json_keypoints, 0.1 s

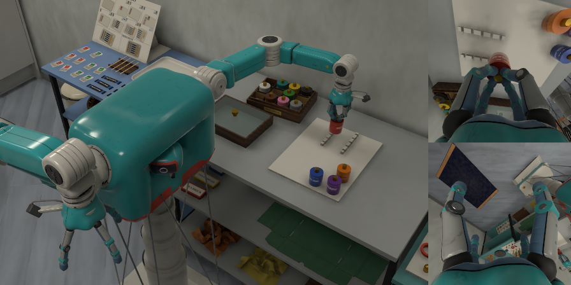R 309 -459 1306, 0 0 -100, 0 100 0, 126, tips 0 -73 123, 72 0 123, 0 72 123, -72 0 123. L 360 615 967, 0 0 -100, 83 -57 0, 10, tips 0 10 123, 13 0 123, 0 -14 123, -11 0 123. Base. Camera 916 -810 2109, -48 59 -65, 80 60 -3
{"right": {"points": [309.4, -458.6, 1426.0, 309.1, -531.7, 1306.0, 309.1, -385.6, 1305.9], "thumb": [0.0, -72.6, 123.2], "index": [72.4, 0.0, 123.3], "middle": [0.0, 72.4, 123.3], "ring": [-72.4, 0.0, 123.3]}, "left": {"points": [359.5, 615.1, 1086.7, 372.1, 606.3, 966.8, 347.3, 623.3, 966.7], "thumb": [0.0, 9.9, 123.2], "index": [12.7, 0.0, 123.1], "middle": [0.0, -13.6, 122.9], "ring": [-10.8, 0.0, 122.7]}, "base": [0.0, 0.0, 0.000]}

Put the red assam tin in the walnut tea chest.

{"right": {"points": [309.5, -458.7, 1425.7, 309.3, -531.8, 1305.7, 309.4, -385.7, 1305.7], "index": [72.3, 0.0, 123.3], "ring": [-72.3, 0.0, 123.3]}, "left": {"points": [314.6, 638.6, 1086.5, 322.7, 632.3, 966.6, 306.2, 643.6, 966.5], "thumb": [0.0, -3.9, 115.4], "index": [-6.1, 0.0, 111.8], "middle": [0.0, 6.3, 111.0], "ring": [6.5, 0.0, 112.0]}, "base": [0.1, 0.2, 0.000]}
